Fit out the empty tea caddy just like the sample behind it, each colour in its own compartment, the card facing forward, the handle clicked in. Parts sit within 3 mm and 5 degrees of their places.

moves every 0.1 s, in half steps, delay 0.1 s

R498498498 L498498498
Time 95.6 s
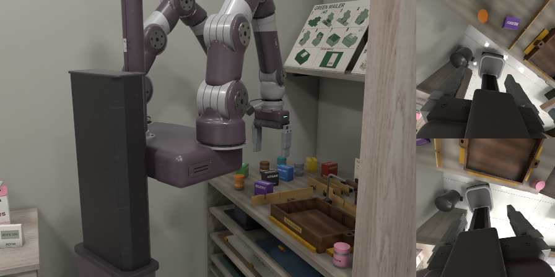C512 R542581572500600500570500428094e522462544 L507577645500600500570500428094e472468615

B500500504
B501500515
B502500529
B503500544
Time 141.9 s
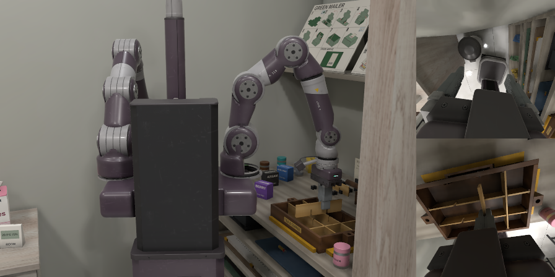C512 R586626574500600500534500406003e556506577 L431615671500600499600500501094e428507625

R501510492
R501510492
R500506496500498502511
hold
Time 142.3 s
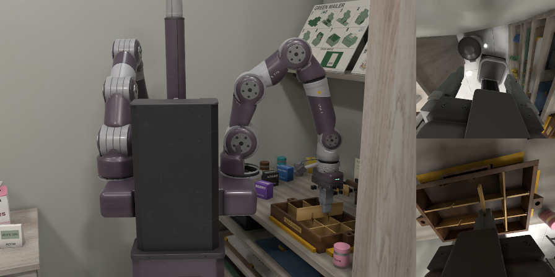C512 R586629573499600500535500406008e559508576 L432615671500600499600500501094e428507625

R498498498500500500500
R494498497
R488498495
R486498495
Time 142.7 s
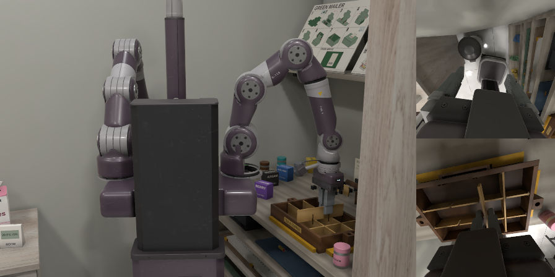C512 R586629573499600500535500406014e559508576 L432615671500600499600500501094e428507625

R488498495
hold
hold
R498500498
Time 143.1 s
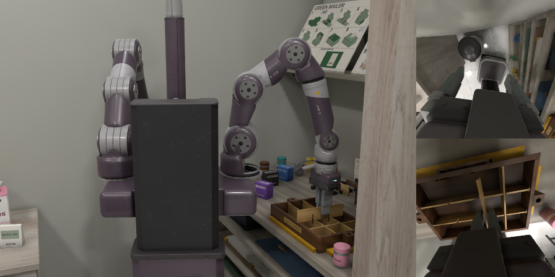C512 R584629572499600500535500406014e557507575 L432615671500600499600500501094e428507625

R498500498500500500486
hold
hold
hold
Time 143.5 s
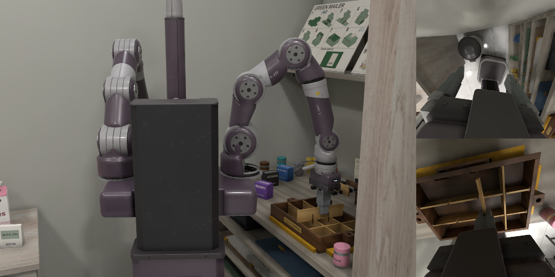C512 R584629572499600500535500406003e558507575 L432615671500600499600500501094e428507625

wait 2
R500494500
R500490502
R503486508
R505486514
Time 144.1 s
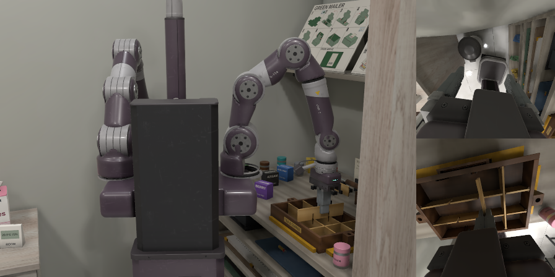C512 R584628572499600500535500406003e557507576 L432615671500600499600500501094e428507625

R507488515
R507492511500502498500
hold
hold
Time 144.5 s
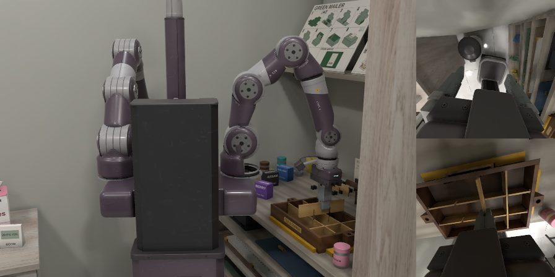C512 R586626575500600499534499406003e556506578 L432615671500600499600500501094e428507625

R498498500
hold
hold
R498508498
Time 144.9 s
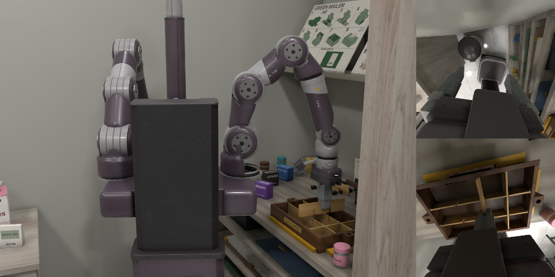C512 R586626575500600499534500406003e556506578 L432615671500600499600500501094e428507625

R498516498
R498516498
R498510500
R498504502
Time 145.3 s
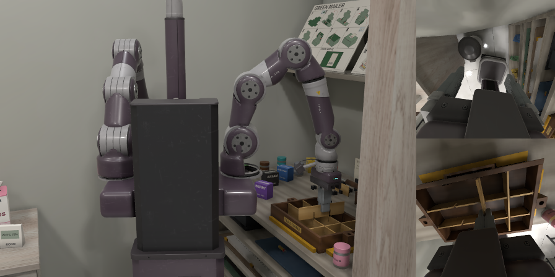C512 R585629575500600499534500406003e558507577 L432615671500600499600500501094e428507625

R496500502
R496500502
R498500500
R501500494
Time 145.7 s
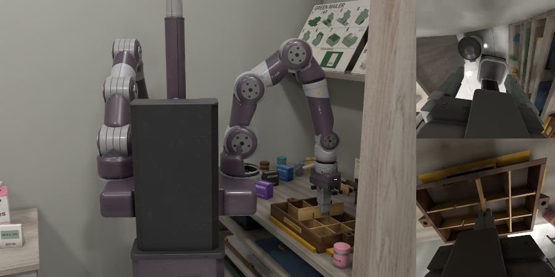C512 R585629576500600499534499406003e558508578 L432615671500600499600500501094e428507625

R501500490
R501500492498500500500
hold
R498500504
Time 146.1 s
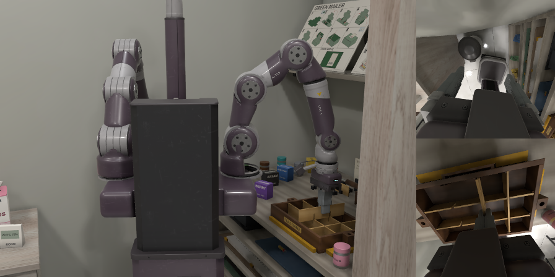C512 R586630575500600499535499406003e559508577 L432615671500600499600500501094e428507625

R497500506
hold
R498502498
R498504498
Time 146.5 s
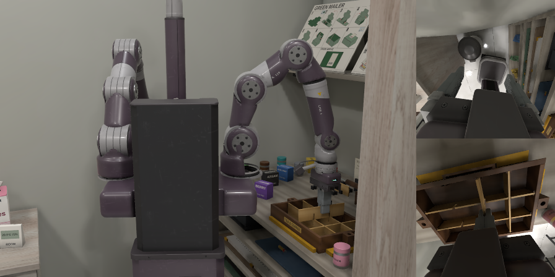C512 R585630575500600498534499406003e559508578 L432615671500600499600500501094e428507625

R498506498
hold
hold
hold
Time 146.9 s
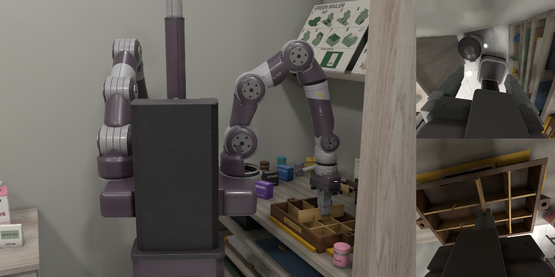C512 R585631575500600499534499406003e560509578 L432615671500600499600500501094e428507625

R500504500
R500510500
R498518500
R498524498
R498526500
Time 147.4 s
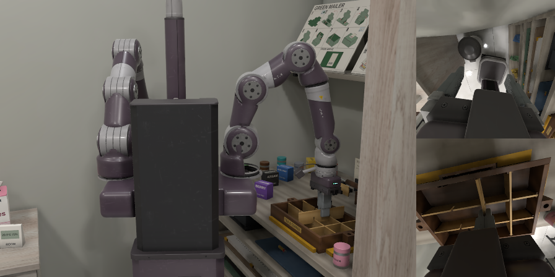C512 R586633575500600498534499406003e562510578 L431615671500600499600500501094e428507625

R498524500
R498516500
R498508498
R498502498
